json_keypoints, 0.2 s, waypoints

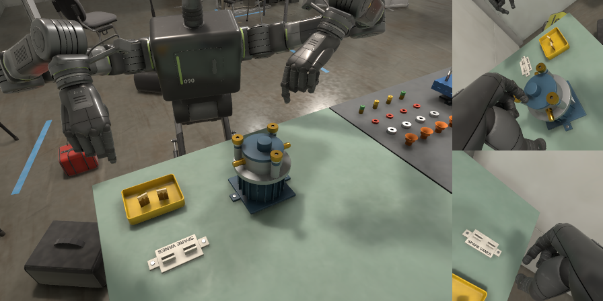R 564 -219 1050, 0 1 -100, 97 26 0, 7, tips 15 31 124, 15 63 125, 6 44 74, -10 40 66, -22 39 60. L 455 211 1063, 1 1 -100, -38 92 1, 40, tips 15 -9 124, 15 -84 126, 6 -44 74, -10 -40 66, -22 -39 59. Base. Camera 1037 -51 1417, -76 10 -65, 17 98 -5
{"right": {"points": [564.3, -220.1, 1170.0, 551.1, -222.9, 1050.0, 577.2, -215.8, 1050.0], "thumb": [15.0, 31.2, 124.1], "index": [15.4, 62.7, 125.1], "middle": [6.3, 43.7, 74.1], "ring": [-9.9, 40.1, 66.0], "little": [-21.6, 38.7, 59.7]}, "left": {"points": [453.1, 209.3, 1182.8, 443.4, 238.4, 1062.9, 466.3, 183.1, 1062.6], "thumb": [15.0, -9.2, 124.3], "index": [14.8, -84.4, 125.5], "middle": [6.1, -43.8, 74.1], "ring": [-10.0, -40.3, 65.7], "little": [-21.7, -38.6, 59.1]}, "base": [0.0, 0.0, 0.000]}

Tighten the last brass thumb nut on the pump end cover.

{"right": {"points": [564.9, -220.3, 1169.6, 551.9, -223.1, 1049.6, 577.6, -216.2, 1049.6], "thumb": [14.4, 31.4, 124.6], "index": [15.4, 62.7, 124.6], "middle": [5.8, 43.4, 72.6], "little": [-21.3, 38.8, 59.8]}, "left": {"points": [454.6, 246.1, 1198.2, 433.1, 266.4, 1078.0, 479.7, 228.1, 1078.4], "thumb": [15.0, -9.1, 124.3], "index": [14.8, -84.6, 125.5], "middle": [6.1, -43.8, 74.2], "ring": [-10.1, -40.5, 64.8], "little": [-21.4, -38.7, 59.1]}}
